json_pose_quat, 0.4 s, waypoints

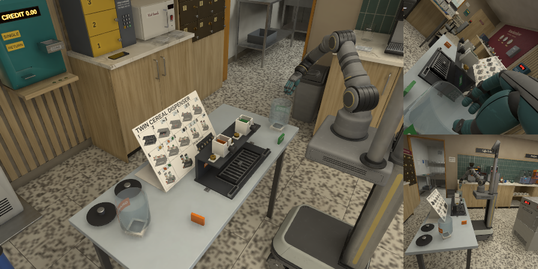R 401 -185 201, 9 33 -94, 23 91 35, 20, tips 13 23 105, 18 56 105, 3 55 105. Base. Camera -25 1184 887, 48 -66 -57, -81 -59 -1
{"arm": {"position": [0.401, -0.185, 0.201], "rotation": [0.024, 0.120, 0.977, 0.174], "gripper": 0.020, "thumb": [0.013, 0.023, 0.105], "index": [0.018, 0.056, 0.105], "middle": [0.003, 0.055, 0.105]}, "base": [0.000, 0.000, 0.000]}

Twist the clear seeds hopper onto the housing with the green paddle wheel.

{"arm": {"position": [0.401, -0.185, 0.151]}}
